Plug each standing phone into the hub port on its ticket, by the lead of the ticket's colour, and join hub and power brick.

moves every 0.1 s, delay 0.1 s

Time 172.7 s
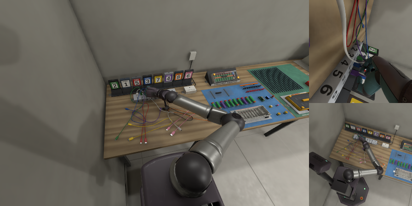C552 R490672416484542589402501482004t518533606i518559608m506544575r490540566l478539560e594634323

Rt500498500i500495500
Rt500496500i500495500
Ri501495499
Ri501494499
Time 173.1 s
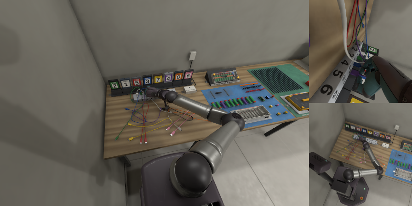C552 R490672416484542589402501482003t518531606i519554609m506544575r490540566l478539560e594634323

Ri501495499
Ri501495499
R501501500t500506498i500496497m500500499r500500499l501500499
R501504500t501514494i502490492m500500497r500500497l501501498
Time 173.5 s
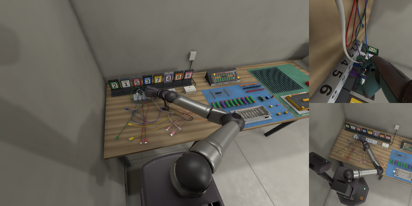C552 R490672416484542589402501482001t518530606i520549608m506544575r490540566l478539560e594634323

R501507500t502521490i503485487l501500497
R500509499i504484488m500500497r500500497l501500497
R500511499t503519489i504483487m500500497r500500497
R500511499m500500497r500500497l501500498
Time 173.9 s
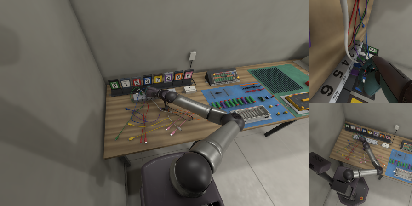C552 R490672417484541590402501482000t517538604i520547605m506544571r490540563l479539556e594634323

R500511500m500500497r500500497l500500498
R501512501m500500497l500500498
Rt503518490m500500497r500501497l500500498
Rt502519488i504482485m500500497l500501498
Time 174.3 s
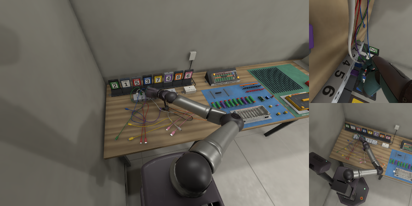C552 R490673417484541590402501482000t518538605i520547606m506544567r490540559l479539553e593635324

Rm500500497
Rm500500497r500501499l500501499
Rm500501498l500501499
Rr500501499l500501499
Rr499501499l500501499
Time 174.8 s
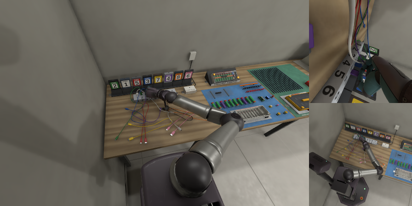C552 R490673417484541590402501482000t518538605i520548607m506545563r490541557l478541551e593635324

Rr499501499
R500501499500500500500t502517489i504485487m500500501r500501500l500500501
R500503498t501507496i501498495m500500502r500498502l500500503
R500504498499500500500t499494500i498513500m500500506r500499505l501498507
R501504497t499490502i498518501m500499506r500499508l500499505
R500502496t498486504i497518503
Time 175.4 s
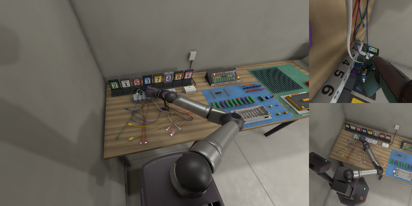C552 R490673417484541590402501482000t518537604i519554605m506545567r490541560l478540556e594634324

R500498496t500492502i498514502m500500502r500500504l500500502
R500494494t500497500i499508501m500499505r500500502
R501492490t500501499
R502487485
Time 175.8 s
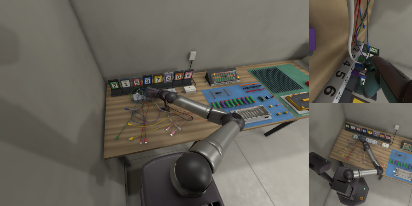C552 R490673416484542589402501482016t517527607i517571608m506543573r490540566l478540558e594635322

R504481480i500499500l501499501
R504475475499500499500i500496500
R505471471497500499500i500495500
R503470469493500498500
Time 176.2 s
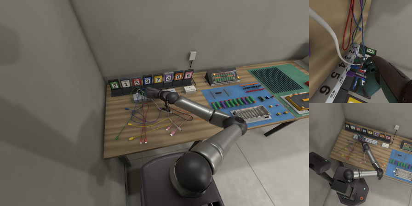C552 R491667410484543589402501482014t517528606i517569608m506543574r490540566l479539559e598636317

R501472468488500498500i500498500
R499476467484501497500
R497481467480501496500
R496485465478501496500
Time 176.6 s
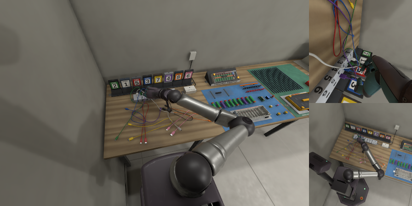C552 R492660401485552584402501482012t517528606i517567608m506543574r490540566l479539559e600629316

R494488463476501495500
R494490460475501495500
R494491458475501495500
R494493456475501496500e494478507
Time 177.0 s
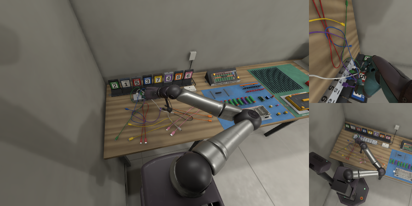C552 R490656388489574567401501483012t517528606i517567608m506543574r490540566l479539559e600615319

R493495455475501496500e493483508
R493498454475501496500
R493500454475501496500
R494503454475501496500
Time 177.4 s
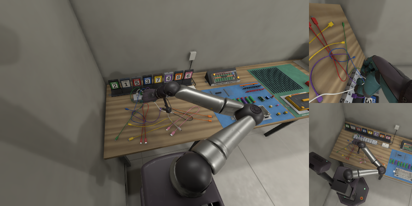C552 R488656373493589545401500484012t517528606i517567608m506543574r490540566l479539560e598610321

R494506454475501496500
R494508455475501495500
R494511455475501495500e493503510
R494514457475501496500e490506511
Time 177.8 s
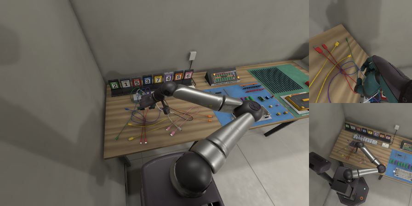C552 R486658360497597523401500485012t517528606i517567608m506543574r490540566l479539560e597608323

R494518458475501496500e493512510
R495521461475501496500
R496524463475501496500
R496527466475502497500
